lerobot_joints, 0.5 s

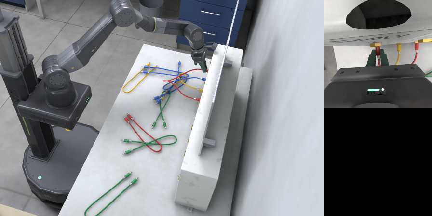R joints -35 57 50 -15 55 42, 732 331 944, 38 0 -92, 0 -100 0, 13. Torso joints 430. Base. Camera 805 -1040 2190, -13 64 -76, 96 27 6
{"j1.pos": -34.7, "j2.pos": 56.9, "j3.pos": 49.7, "j4.pos": -15.2, "j5.pos": 55.4, "j6.pos": 41.7, "grip.pos": 11, "t1.pos": 430.1, "forward.pos": 0.0, "left.pos": 0.0, "turn_left.pos": 0.0}

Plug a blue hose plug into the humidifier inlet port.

{"j1.pos": -34.8, "j2.pos": 56.6, "j3.pos": 50.0, "j4.pos": -15.1, "j5.pos": 55.7, "j6.pos": 41.8, "grip.pos": 23, "t1.pos": 430.1, "forward.pos": -0.2, "left.pos": -0.1, "turn_left.pos": 0.0}
